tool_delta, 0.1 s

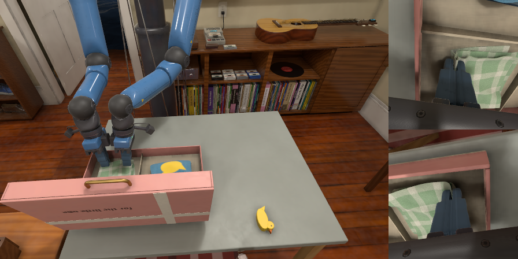R -339 629 514, 9 98 -18, -5 19 98, 2. L -258 629 517, -9 98 -20, 5 -19 -98, 3. Base. Camera 662, -1 68 74, 100 2 0

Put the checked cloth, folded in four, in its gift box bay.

R500501500499500500518 L500500499500500500517
